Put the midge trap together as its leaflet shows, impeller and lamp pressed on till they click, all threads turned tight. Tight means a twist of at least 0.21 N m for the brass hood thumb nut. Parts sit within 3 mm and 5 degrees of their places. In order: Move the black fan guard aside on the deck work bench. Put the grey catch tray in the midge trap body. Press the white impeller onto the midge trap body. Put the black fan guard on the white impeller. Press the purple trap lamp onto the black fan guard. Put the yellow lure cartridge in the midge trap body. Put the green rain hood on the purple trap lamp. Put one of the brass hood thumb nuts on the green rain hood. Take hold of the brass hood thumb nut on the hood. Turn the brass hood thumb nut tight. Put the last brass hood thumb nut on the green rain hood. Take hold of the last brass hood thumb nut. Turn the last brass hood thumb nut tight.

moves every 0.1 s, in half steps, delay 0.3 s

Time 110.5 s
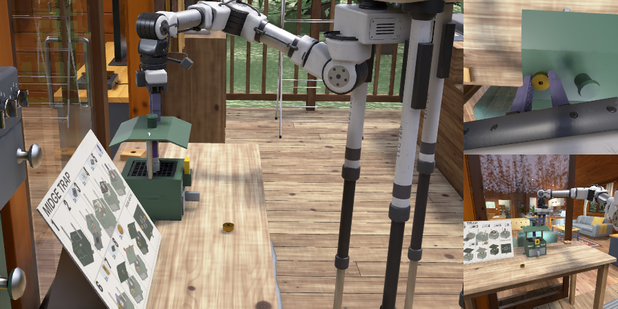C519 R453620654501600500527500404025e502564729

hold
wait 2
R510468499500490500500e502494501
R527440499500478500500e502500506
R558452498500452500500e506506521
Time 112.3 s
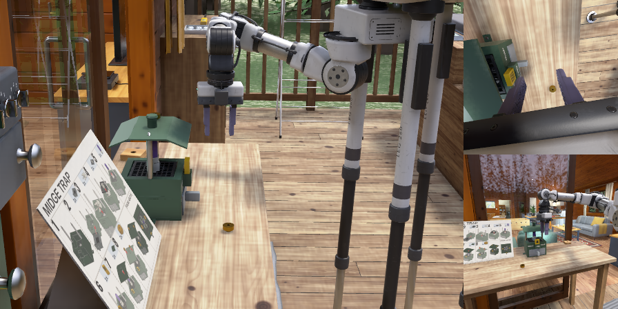C519 R497630640500600500596500527050e497578728

R507560409500424500500
R505566422498434501500
R503570437498446501500
R501576452498460501500
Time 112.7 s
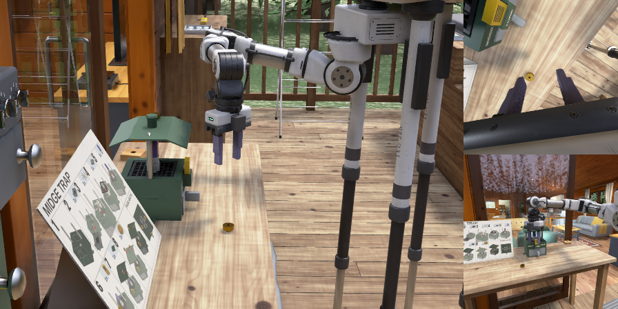C519 R501643618500600501556499583050e491586707

R500580465500472500500
R501576481500484500500
R500562492498494501500
R498534499
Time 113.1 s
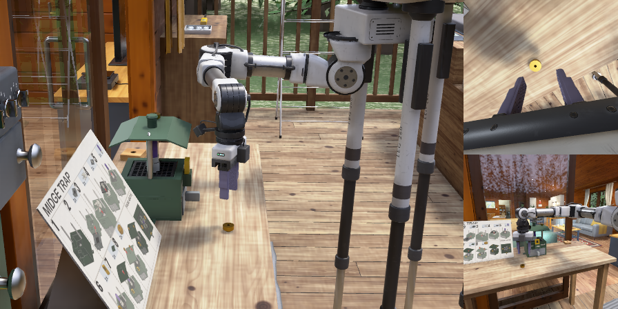C519 R502658608500600500528500596050e490595696

R500510500
hold
hold
R498512501
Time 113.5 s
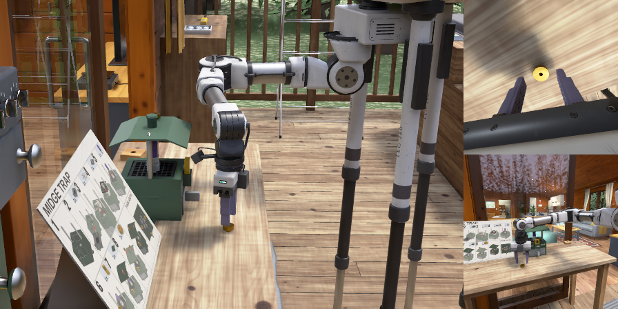C519 R502668606500600500523500597050e490599695

R498524501
R500528500
R500522500
R500512500
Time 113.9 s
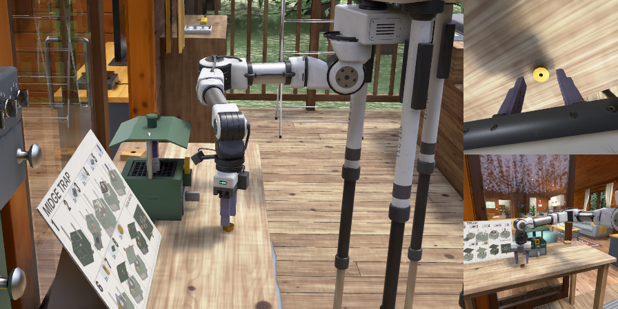C519 R502670606500600500524500597050e490600695

R500504500
hold
R500500500500500500460
R500500500500500500460
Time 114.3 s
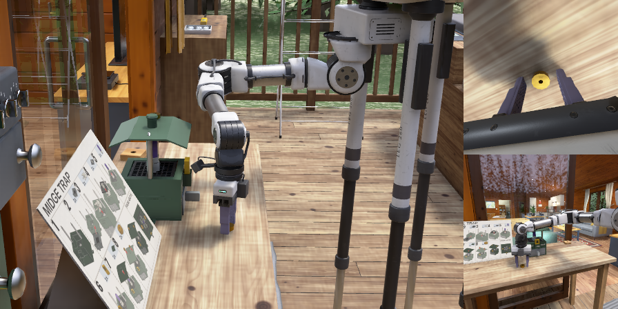C519 R502674606500600500524500597050e490602695

R500502500500500500460
R500502500500500500460
R500500500500500500467
hold
hold
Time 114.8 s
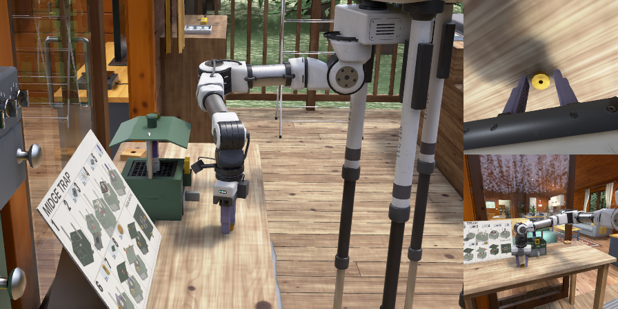C519 R502674606500600500524500597025e490602695

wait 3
R500464500
R500428500
R501404502
R501396502e501454504
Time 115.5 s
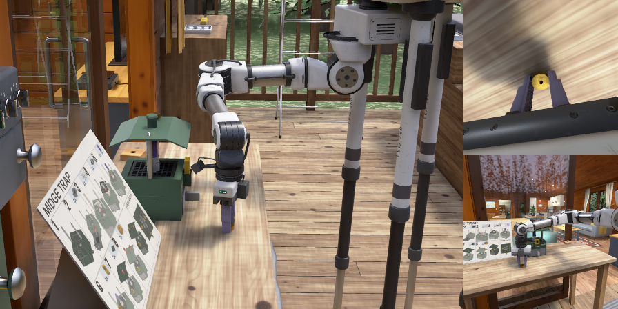C519 R502671606500600500524500597025e490600695

R496392501500496500500e502454501
R490392503502492499500
R477394507502484499500
R463400510500476500500
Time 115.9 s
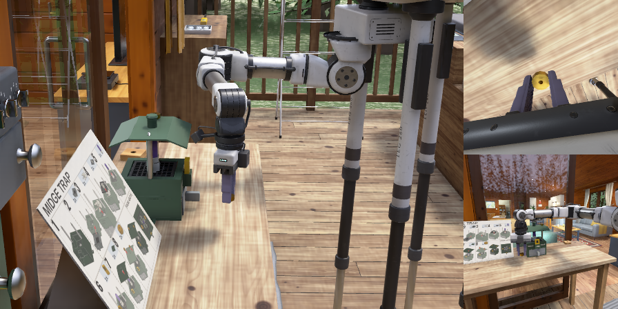C519 R501649606499600499523501597025e491590696

R447410517500468500500
R433422521500458500500
R419436523500450500500e507470517
R409450524500444500500e509462510
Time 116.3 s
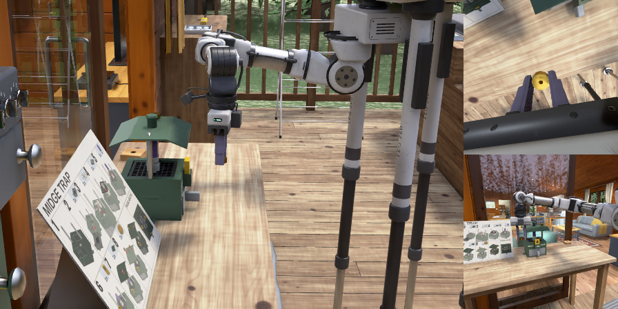C519 R493627608500600500505500600025e492580698

R404460527502440499500
R400470528501438502500
R406480527501440502500
R415490524501446502500
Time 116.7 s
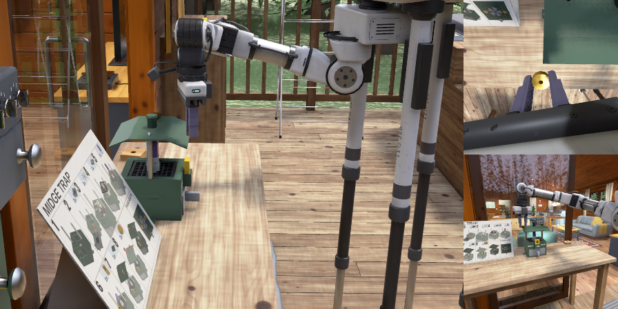C519 R474615614501600500465500594025e493574700

R435506519501458502500
R454522513501472502500
R477520507501486502500
hold
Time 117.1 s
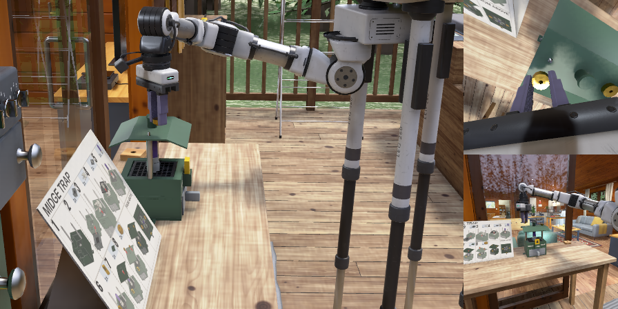C519 R456613620501600500432500573025e493575699

hold
hold
R499504498
R499510498
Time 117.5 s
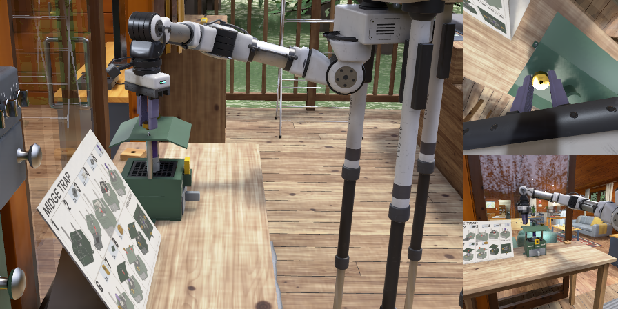C519 R453616620500600500427500569025e493577699

R501512498
R500508500
R500506500
R500506500499508498500
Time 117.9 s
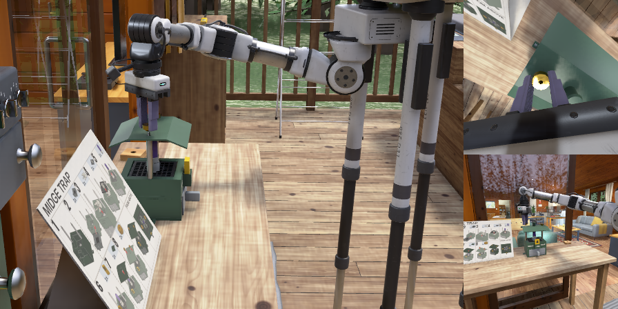C519 R453617620500600500428500569025e492578699

R500504500499548498500
R500502500500594500500
R500502500500616500500
R500502500500618500500
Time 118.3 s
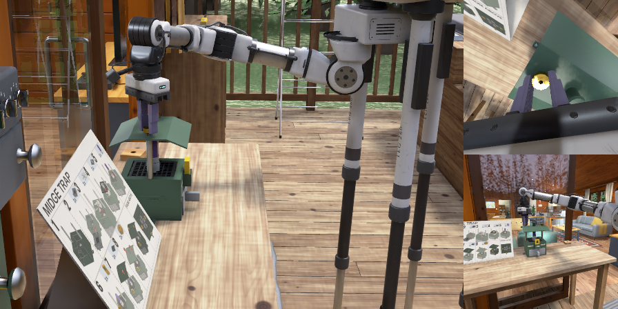C519 R453618620501600500439500579025e492578699

R500502500500618500500
R500502500500620500500
R499502498500620500500
R499502498500618500500
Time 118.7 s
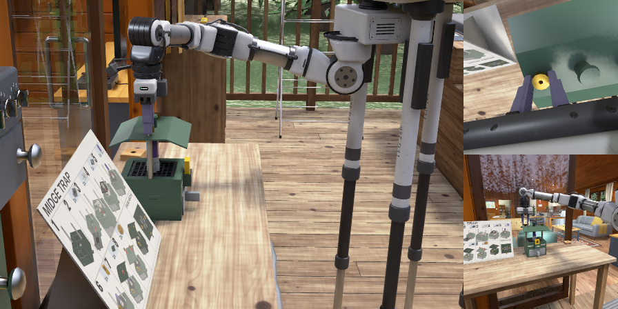C519 R453618620500600500522500598025e493576700

R499502498500618500500
R499502498500620500500
R499502498500620500500
R499502498500620500500
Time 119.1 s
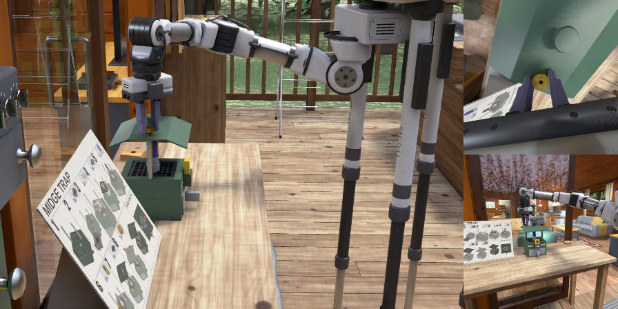C519 R453619621500600500594500533025e494573700

R499502496500618500500
R499502496498618501500
R499502496498620501500
R499502496500620500500
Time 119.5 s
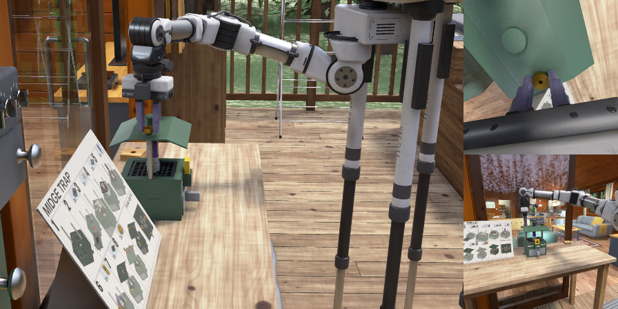C519 R453619621500600501590500457025e495569700

R499502496500618500500
R499502496500618500500
R497502497500620500500e505486496
R498502499500620500500e498506501
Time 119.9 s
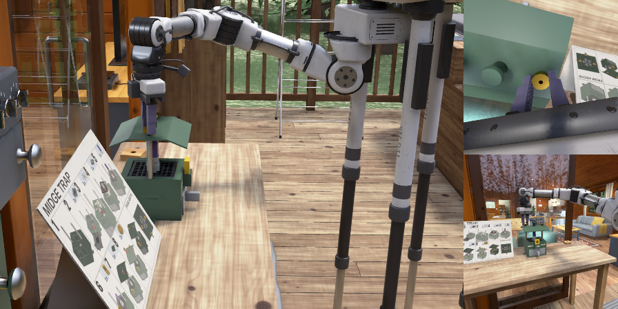C519 R453619621500600501523501403025e496566700

R498502499501620502500
R498502499500620500500
R499502498500618500500e498506499
R499502498500610500500
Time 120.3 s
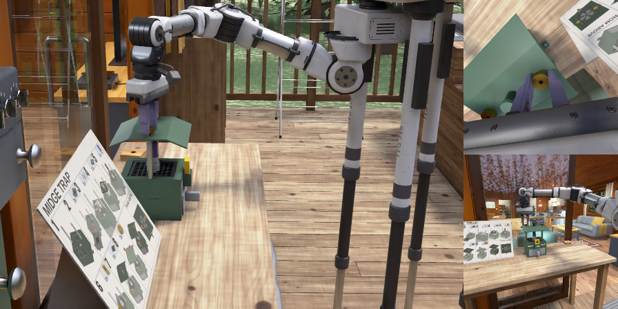C519 R453619620500600501438501422025e496564699

R499502498500570500500
hold
R499502498500504500500
hold
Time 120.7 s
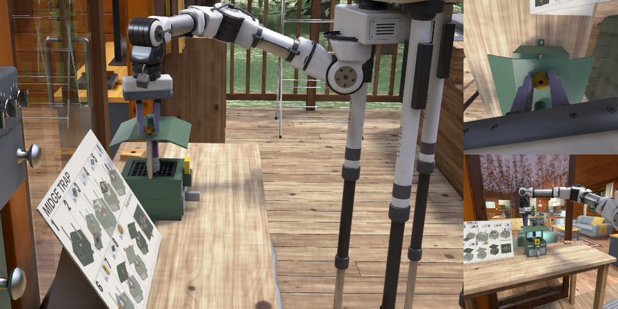C519 R453619620500600501401500485025e497564699

hold
R500500500500500500500
hold
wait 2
R499500498500496500512
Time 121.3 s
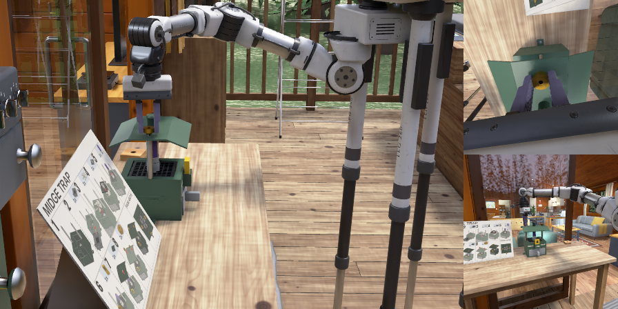C519 R453619620500600501401500487025e497564699

R499502498500486500500
R499502498500446500500
R499502498500404500500
R498502499500384500500
R498502501500382500500
R500498500501382502500
